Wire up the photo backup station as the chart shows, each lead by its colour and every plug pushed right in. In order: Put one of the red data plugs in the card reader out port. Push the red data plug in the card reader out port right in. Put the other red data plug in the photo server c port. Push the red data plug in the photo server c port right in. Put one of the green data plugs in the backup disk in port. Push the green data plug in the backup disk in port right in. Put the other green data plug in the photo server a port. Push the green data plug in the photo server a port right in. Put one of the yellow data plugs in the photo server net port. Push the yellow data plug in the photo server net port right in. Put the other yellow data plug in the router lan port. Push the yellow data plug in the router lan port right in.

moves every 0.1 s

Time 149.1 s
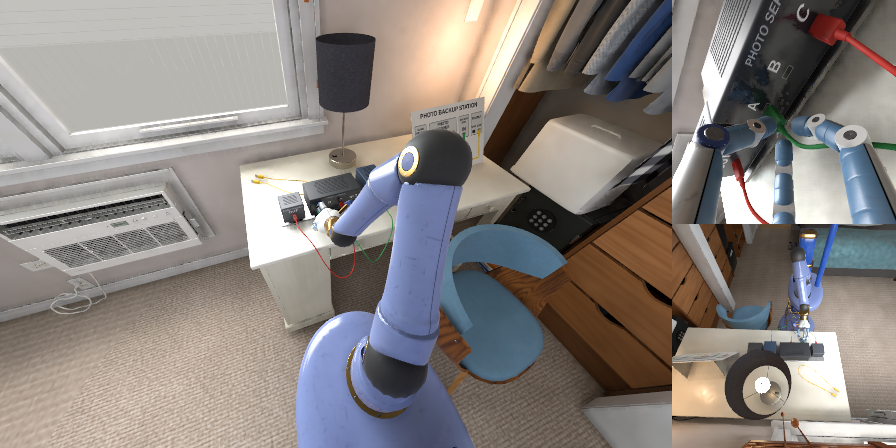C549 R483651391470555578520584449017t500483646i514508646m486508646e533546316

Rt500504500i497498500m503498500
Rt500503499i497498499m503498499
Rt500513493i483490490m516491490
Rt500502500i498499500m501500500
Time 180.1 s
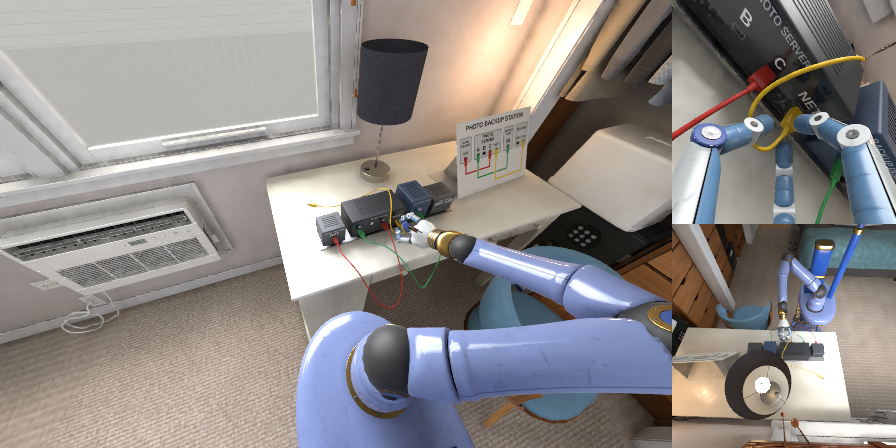C549 R557650378464554576577472557024t500480646i517510646m483510646e597571264

R498499499504498487500
R499499500503499491500
hold
R500500500501500499500
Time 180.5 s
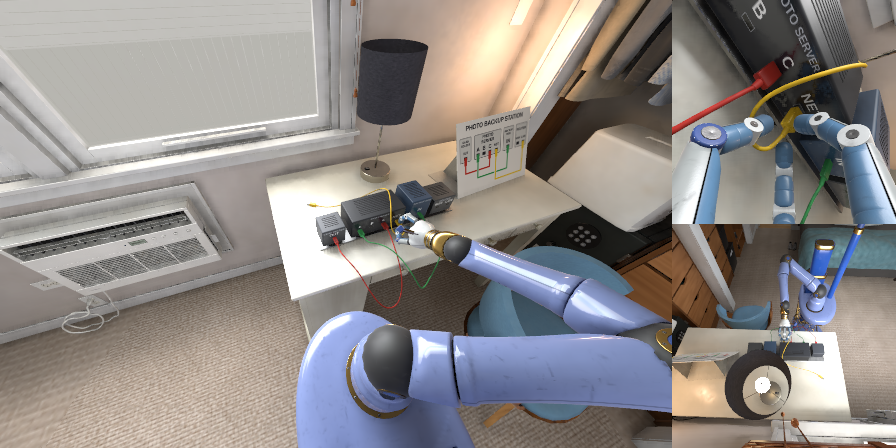C549 R556650377470555578571458556024t500480646i517510646m483510646e600578260

hold
hold
R501501501t500501500i499500500m501499500
R502502502t500504499i494497498m505497498
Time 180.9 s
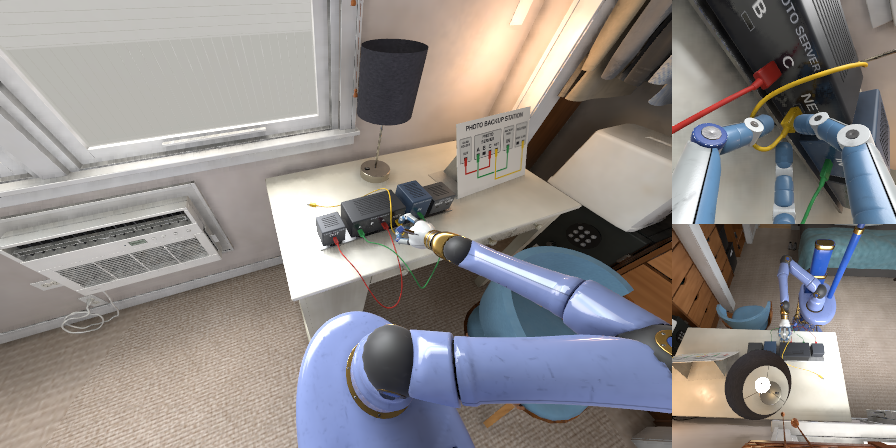C549 R557650378470554578571458556023t500481646i517510646m483510646e600579260

R501502502t500501500i498499500m501499500
Rt500503501i497498501m503498501
Rt500503501i498499501m502499501
Rt500504500i496498500m503498500
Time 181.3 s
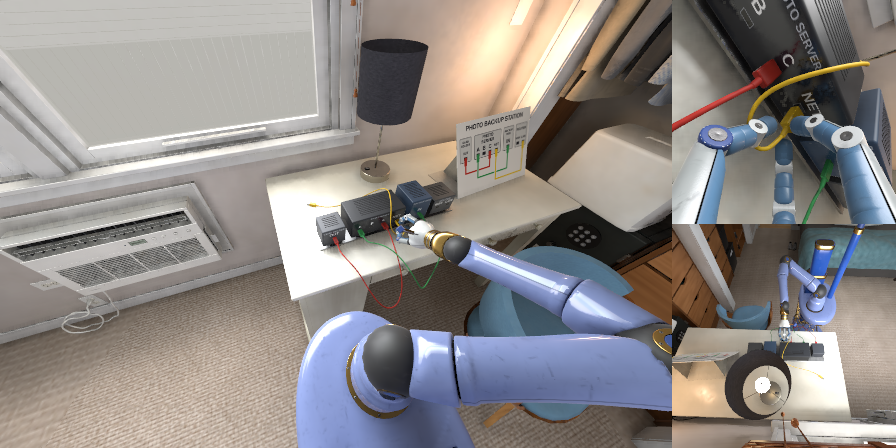C549 R557650378470554578571458556015t500485647i513508647m486508647e601580260

Rt500505500i496498500m504497500
Rt500511495i486492492m514492492
Rt500514492i481489487m519489488
Rt500509495i487492492m512493493
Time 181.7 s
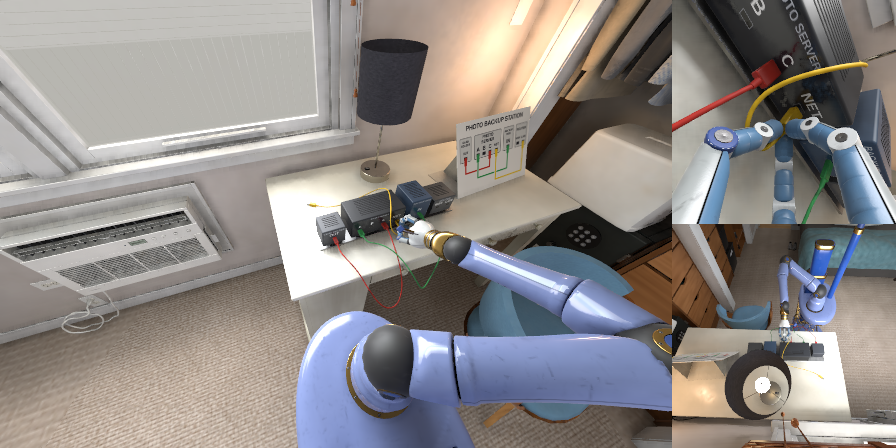C549 R557650378470554578571458556005t500490645i509505645m491505645e601580260

R500499501t500509496i486492492m512493493
R499498501t500512494i483490489m516491490
R499498502t500513493i482490489m517490489
R498499504t500511494i487493491m513492491
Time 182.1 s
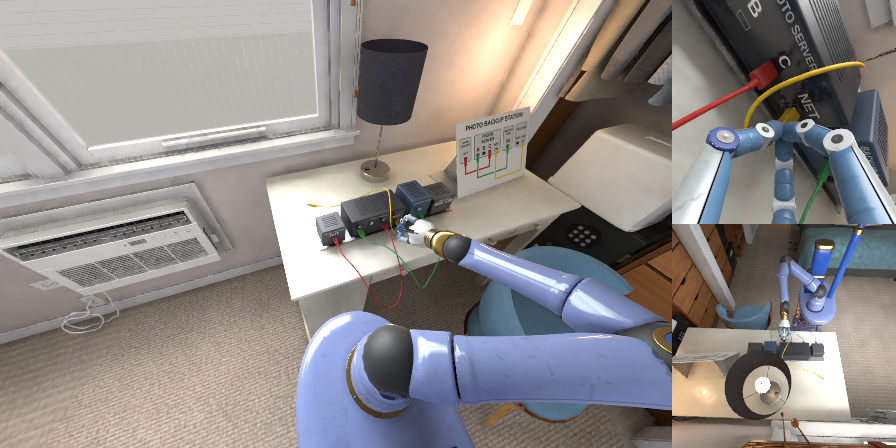C549 R557650378470554579571458556000t500491645i505503644m492505645e600579261

R498500505t500506497i493496496m509495495
R497500506t500502499i499499499m504498498
R496500507
R496500508500499500500m505498498
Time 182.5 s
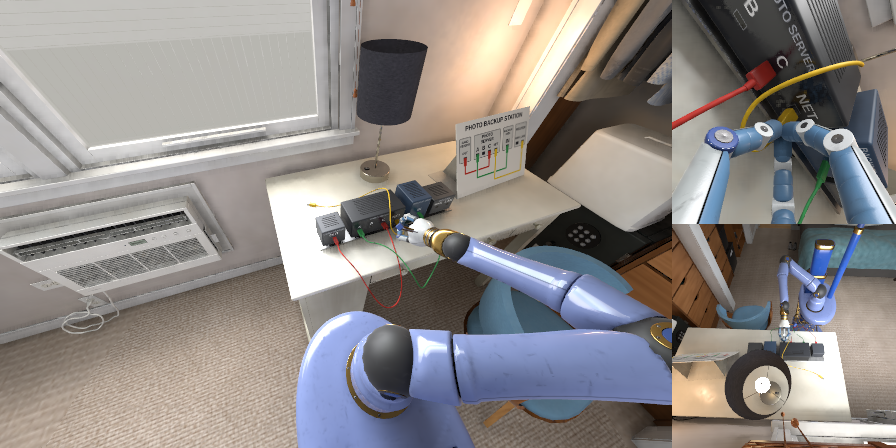C549 R556649380471555578571458556002t500490645i505503644m490504645e600578262

R496500508i498499499
R495500509
R495501510
R495501510
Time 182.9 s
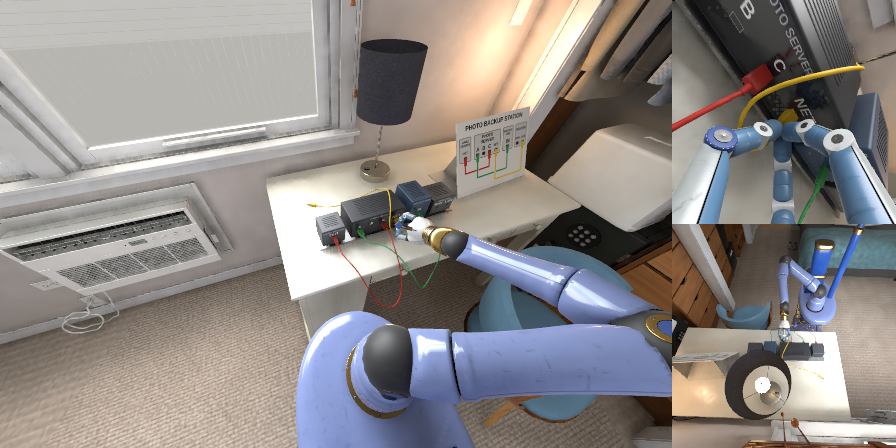C549 R556649381470555578571458557002t500490645i505503644m490504645e600578264

R496500508
hold
hold
R498501502
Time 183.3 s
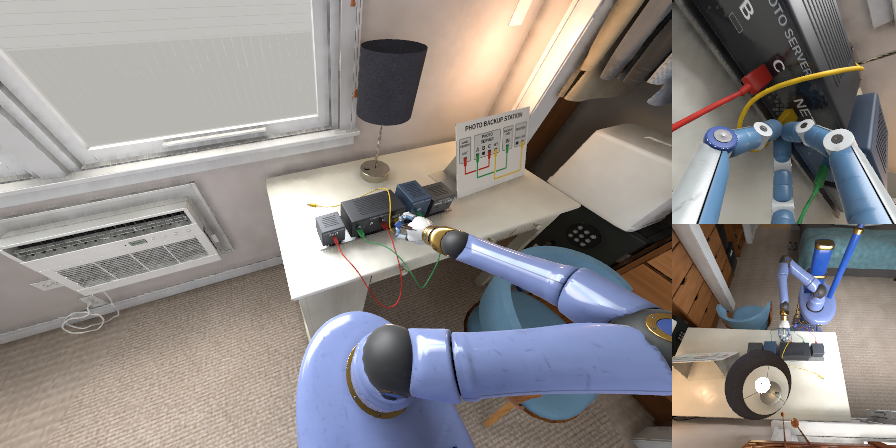C549 R556649381470555578571458557002t500490645i505503644m490504645e599577264

R500501498
R501501497t500500499i502501501m503500499
R501501498t500494501i508504502m497502500
Rt500490502i511506503m492504501
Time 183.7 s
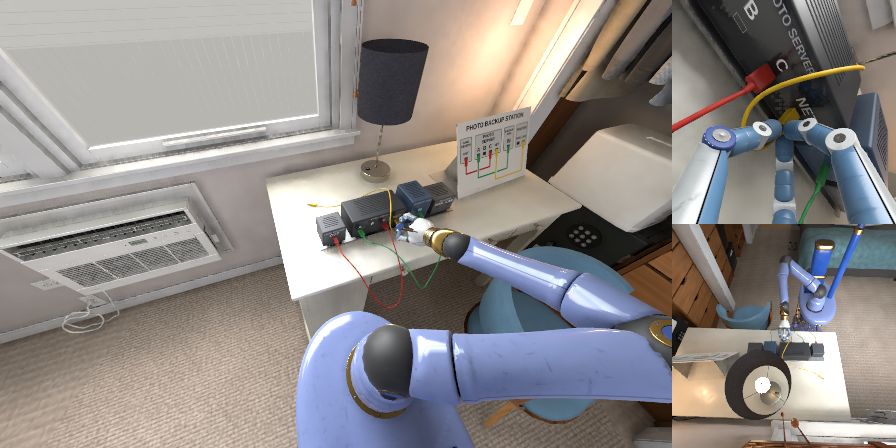C549 R556649379470555578571458557007t500487645i509505645m490506645e600578262

R500500499t500490502i510506502m491505502
Rt500494501
Rt500498500m497502500
R500498499
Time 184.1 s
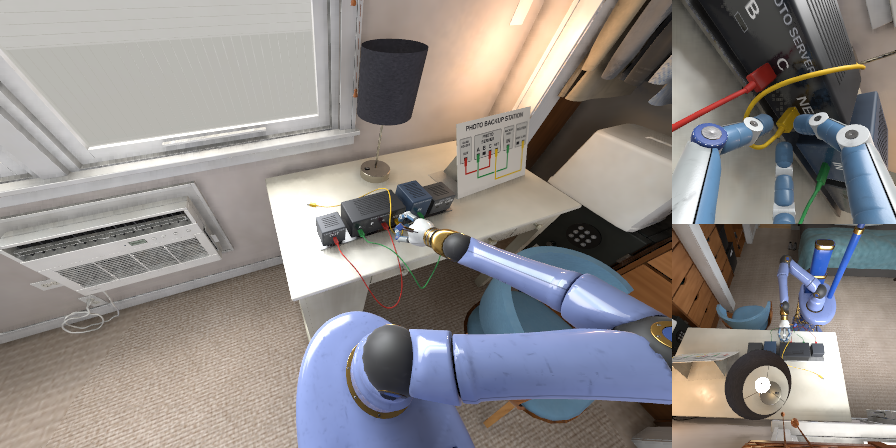C549 R556649379470555578571458557024t500480647i517510647m483510647e600578262

R502489495
R504478490
R502465487500497500500e453437495
R498457489500493500500e435426504
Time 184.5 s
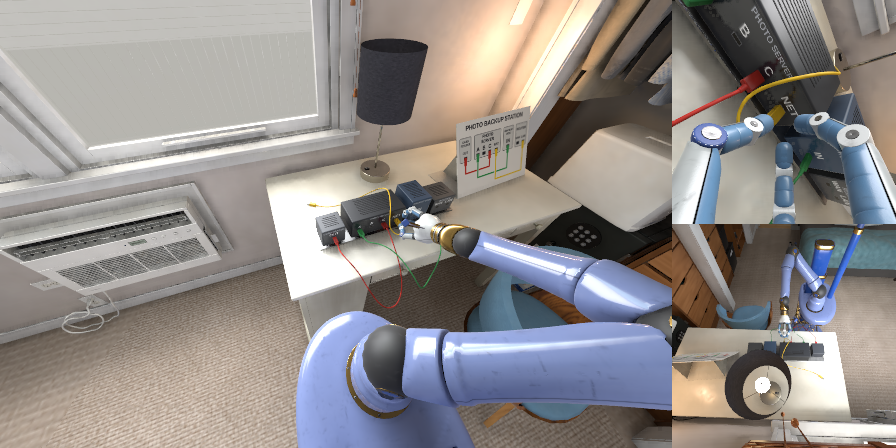C549 R557638375468555577569458559024t500480647i517510647m482510646e589562259

R489457497500488500500e436439516
R480462505500483500500t500497500i503502500m498501500e452461522
R471474514500481500500t500494500i505503500m495503500
R465484520500480500500i505503500
